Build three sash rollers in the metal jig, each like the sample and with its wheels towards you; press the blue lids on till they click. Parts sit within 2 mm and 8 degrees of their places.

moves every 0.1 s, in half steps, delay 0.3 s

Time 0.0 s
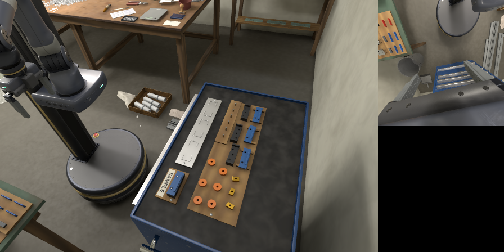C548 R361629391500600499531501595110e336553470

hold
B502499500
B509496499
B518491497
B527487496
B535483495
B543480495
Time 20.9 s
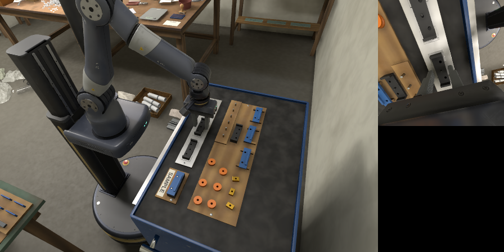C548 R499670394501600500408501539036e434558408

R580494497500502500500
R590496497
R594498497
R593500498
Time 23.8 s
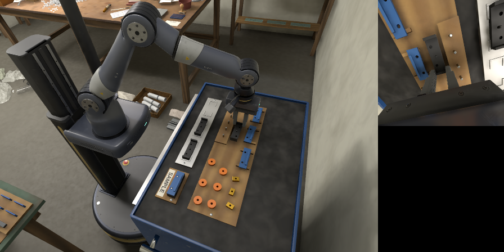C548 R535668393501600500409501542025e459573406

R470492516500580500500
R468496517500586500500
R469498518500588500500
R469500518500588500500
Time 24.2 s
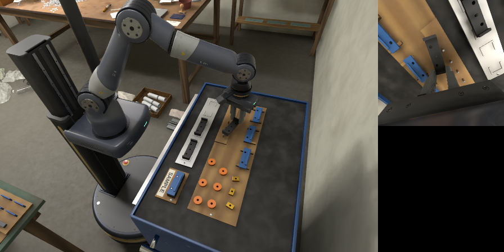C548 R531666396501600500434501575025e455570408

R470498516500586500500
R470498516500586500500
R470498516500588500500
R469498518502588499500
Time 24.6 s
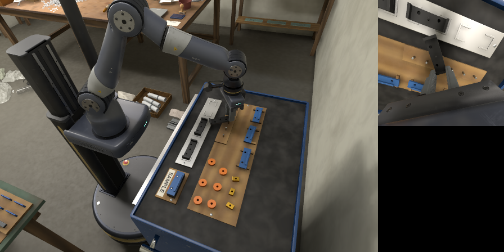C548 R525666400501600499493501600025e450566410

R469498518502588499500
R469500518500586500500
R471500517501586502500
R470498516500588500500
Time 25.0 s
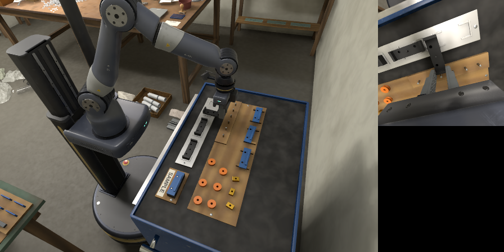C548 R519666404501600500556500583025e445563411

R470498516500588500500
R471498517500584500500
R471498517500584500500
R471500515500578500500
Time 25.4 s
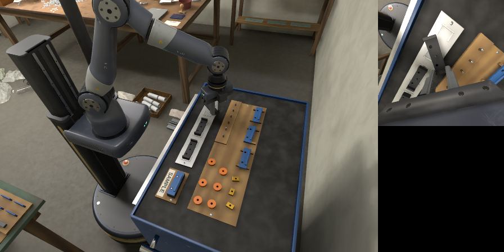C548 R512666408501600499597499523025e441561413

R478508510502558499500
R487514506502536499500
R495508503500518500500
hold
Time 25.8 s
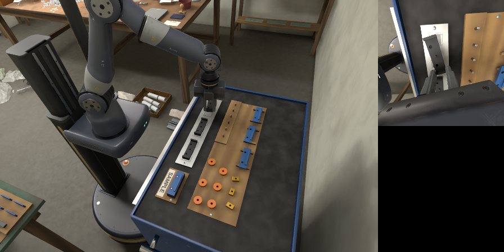C548 R507666411501600500596499472025e437559414

hold
hold
hold
hold
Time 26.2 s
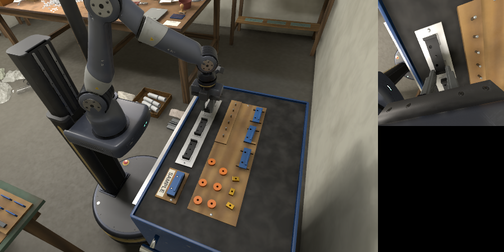C548 R506668412501600500592499461025e437559414

R498500497
hold
R499500498
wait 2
R496502498499498510500
R495508496499498520500
R496510498500498514500
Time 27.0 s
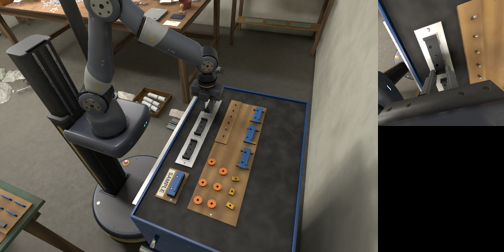C548 R506668412501600500592499461025e437559414

R497508499
R498504501500500500500
R501502504
R501502504503500498500
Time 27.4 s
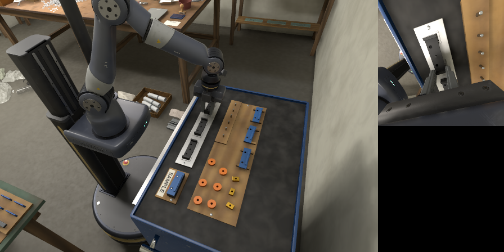C548 R505670412491600499592508463025e442561414

R500504500508502497500
R503504498508502497500
R505502497502502496500
R502502499496500491500
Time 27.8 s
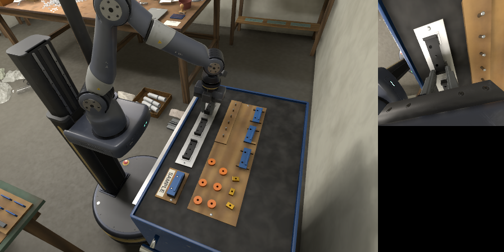C548 R506671412492600501592508462025e443562414

R499502498493502483500
R499502498496500486500
R497502499
hold
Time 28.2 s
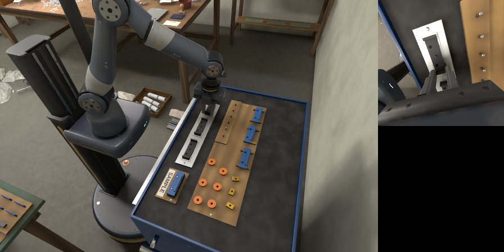C548 R506671412497600501592503462025e440560414

hold
R499500498
hold
hold
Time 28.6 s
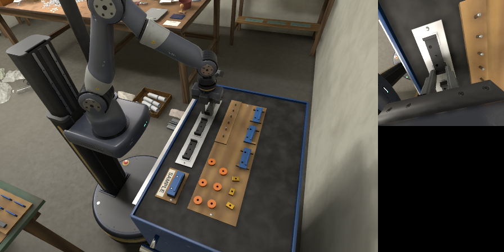C548 R506671412501600500593499462025e439560414

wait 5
R499500498500500500510
R499500498500500500507
hold
hold
R497494499
R497482499
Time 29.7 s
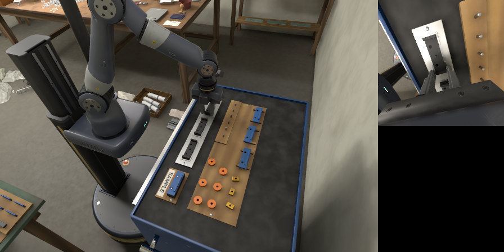C548 R506672412501600500593499462032e440560414

R499474496
R502482482500498500500
R506494459500496500500
R516500424500492500500
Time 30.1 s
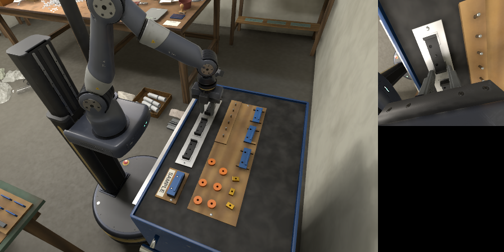C548 R506669412501600500593499462032e438559414

R525500394500490500500
R526500381500488500500
R528500377500488500500
R529498375500488500500
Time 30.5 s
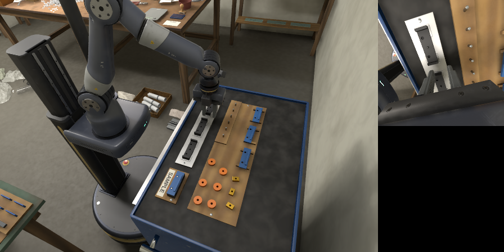C548 R509668399501600500594499466032e441561408

R528498377497488499500
R527500376497486499500
R528500377500486500500
R528500377500488500500
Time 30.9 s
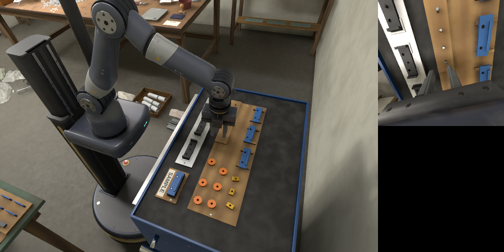C548 R515668372501600500597499475032e448567396

R524500392499490498500
R517506421499492498500
R510512454
R504508481497498499500
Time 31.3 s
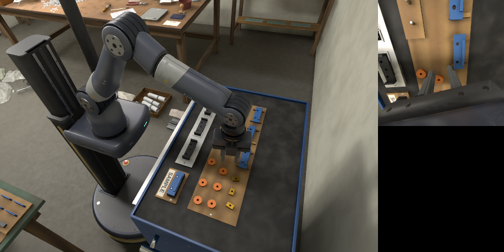C548 R521668345500600500599500485032e455577383

hold
hold
hold
hold
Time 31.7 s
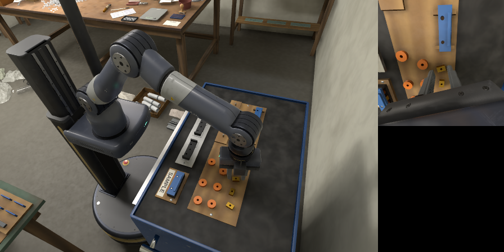C548 R523670336501600499599499488032e457580379

hold
hold
R498498504
hold
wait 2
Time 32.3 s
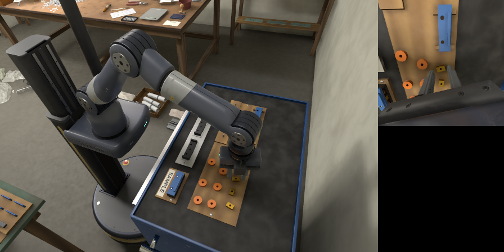C548 R524670336501600499599499488032e457580379

R497510499
R497520499
R497520499
R497514499
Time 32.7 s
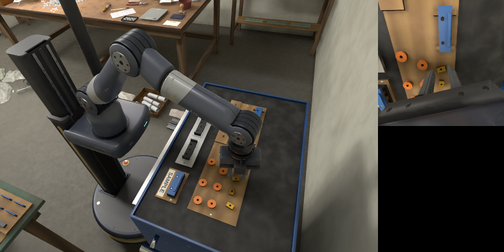C548 R524670337501600499599499488032e457580379

R498508501
hold
hold
R497498499500500500478
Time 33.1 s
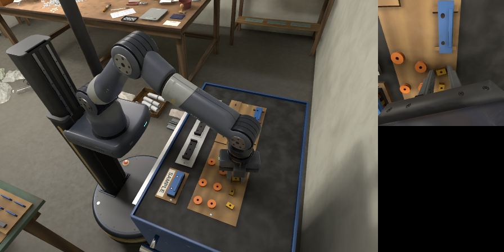C548 R523674337501600499599499488032e458582379

hold
hold
hold
hold
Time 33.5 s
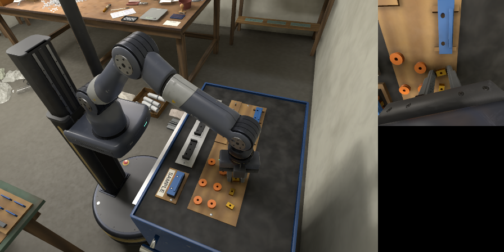C548 R524674337501600499599499488022e458582379

hold
R498478501
R498462504
R494466516500502500500
R492484534500504500500
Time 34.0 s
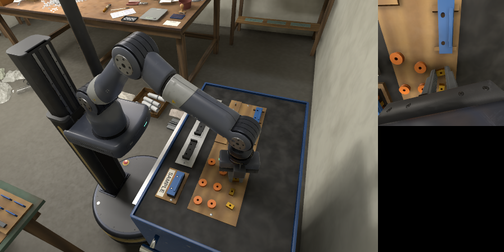C548 R524673337501600499599499488021e457581379

R488490568500506500500
R481490597500510500500
R478492614500510500500
R478496618502510499500
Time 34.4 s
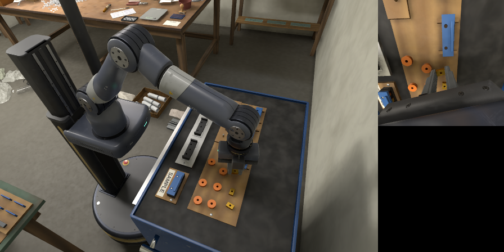C548 R522668345501600499599499485021e455576384

R478498618502512499500
R477498619501512502500
R476500618501510502500
R478500614502510499500
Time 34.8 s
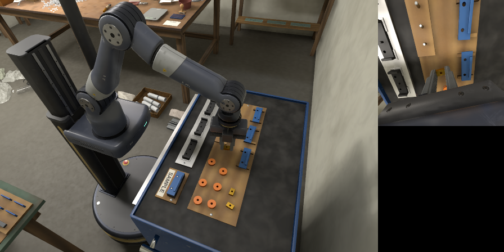C548 R518667373501600499597499476021e449567397

R479498615502512499500
R478498618502512499500
R478498614500510500500
R479498605501510502500
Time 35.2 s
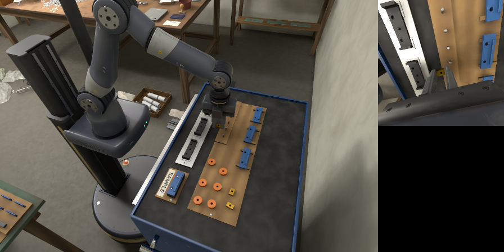C548 R514668396501600499595499469021e444562408

R485500578503508501500
R491502544
R496502519
hold
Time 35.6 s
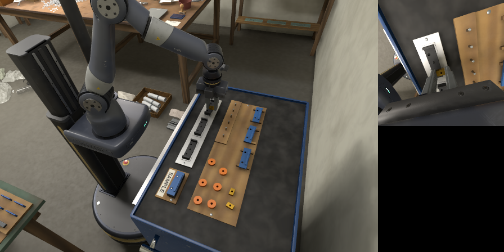C548 R510668418501600500592499462021e440560417

hold
R498498497
hold
hold
hold
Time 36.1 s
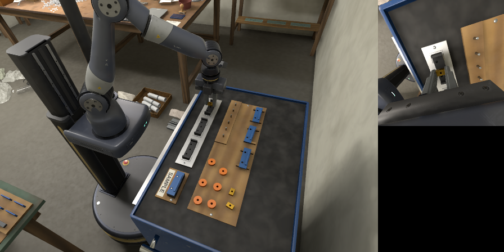C548 R510668421501600500592499462021e440560417

R498498497
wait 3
R499506498
R499512498
R499514498
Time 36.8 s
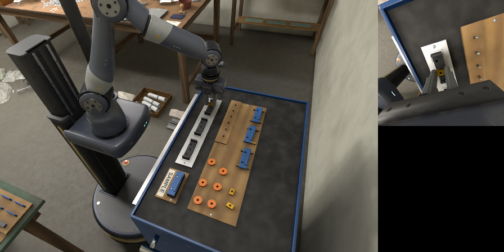C548 R510668421501600500592499462021e440560417

R497512499
R497510499
R499506498
R499502498
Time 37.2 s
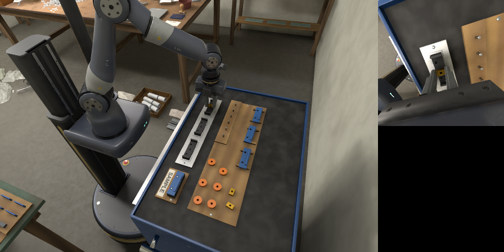C548 R510671421501600500592499462021e442561417

hold
hold
R497502499499500498511
hold
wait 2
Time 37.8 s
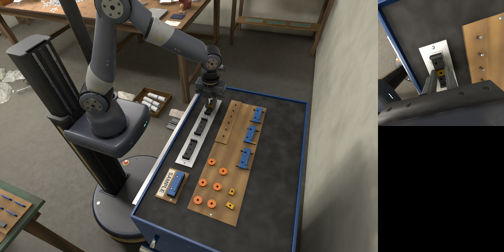C548 R510672421502600500592499462021e442561417

R499490498
R499474498
R499472491500502500500
R499484474
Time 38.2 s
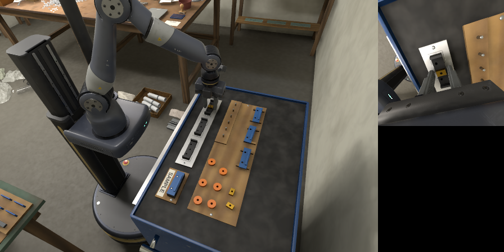C548 R510671421502600500592498462032e442561418

R503496443501504502500
R505498407500506500500
R507500385500508500500
R506500373500508500500
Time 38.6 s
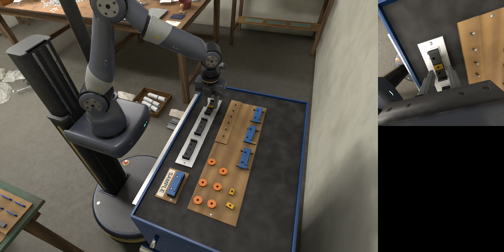C548 R510668414501600500592499460032e440560415

R507498370500508500500
R507498367498508501500
R508500372497508499500
R508500372499508498500
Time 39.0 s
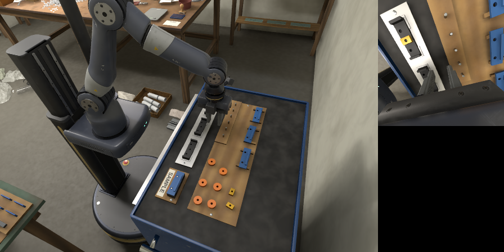C548 R512668388501600500589499455032e443562405

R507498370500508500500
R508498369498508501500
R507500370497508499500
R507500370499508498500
